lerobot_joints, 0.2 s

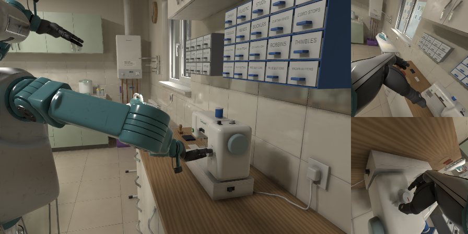R joints 38 83 -64 114 -15 -44 -14, 506 -507 168, 70 -71 0, 58 57 -57, 31, tips 15 15 124, 15 78 125, 7 44 74. L joints 131 38 -63 122 -99 90 -35, 381 43 601, 40 -79 -47, -87 -49 8, 96, tips 15 12 123, 21 -106 124, 4 -106 125. Torso joints 371. Camera -305 -847 503, 84 50 -21, 51 -86 0
{"right_j1.pos": 38.2, "right_j2.pos": 83.3, "right_j3.pos": -64.4, "right_j4.pos": 114.1, "right_j5.pos": -15.5, "right_j6.pos": -43.8, "right_j7.pos": -13.7, "right_grip.pos": 32, "right_thumb_x.pos": 14.9, "right_thumb_y.pos": 15.0, "right_thumb_z.pos": 124.2, "right_index_x.pos": 15.2, "right_index_y.pos": 78.2, "right_index_z.pos": 125.3, "right_middle_x.pos": 6.6, "right_middle_y.pos": 43.8, "right_middle_z.pos": 74.0, "left_j1.pos": 131.3, "left_j2.pos": 37.6, "left_j3.pos": -63.0, "left_j4.pos": 122.0, "left_j5.pos": -98.9, "left_j6.pos": 89.8, "left_j7.pos": -35.3, "left_grip.pos": 100, "left_thumb_x.pos": 15.1, "left_thumb_y.pos": 11.9, "left_thumb_z.pos": 123.1, "left_index_x.pos": 21.2, "left_index_y.pos": -105.6, "left_index_z.pos": 124.3, "left_middle_x.pos": 4.1, "left_middle_y.pos": -106.1, "left_middle_z.pos": 125.3, "t1.pos": 371.2}

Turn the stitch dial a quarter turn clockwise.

{"right_j1.pos": 38.5, "right_j2.pos": 83.1, "right_j3.pos": -64.1, "right_j4.pos": 113.0, "right_j5.pos": -15.0, "right_j6.pos": -42.8, "right_j7.pos": -14.0, "right_grip.pos": 32, "right_thumb_x.pos": 15.0, "right_thumb_y.pos": 14.9, "right_thumb_z.pos": 124.2, "right_index_x.pos": 15.1, "right_index_y.pos": 78.4, "right_index_z.pos": 125.3, "right_middle_x.pos": 6.6, "right_middle_y.pos": 43.8, "right_middle_z.pos": 73.7, "left_j1.pos": 131.3, "left_j2.pos": 37.6, "left_j3.pos": -63.0, "left_j4.pos": 122.1, "left_j5.pos": -98.8, "left_j6.pos": 89.8, "left_j7.pos": -35.3, "left_grip.pos": 100, "left_thumb_x.pos": 15.1, "left_thumb_y.pos": 11.9, "left_thumb_z.pos": 123.1, "left_index_x.pos": 21.2, "left_index_y.pos": -105.6, "left_index_z.pos": 124.3, "left_middle_x.pos": 4.1, "left_middle_y.pos": -106.1, "left_middle_z.pos": 125.3, "t1.pos": 371.2}
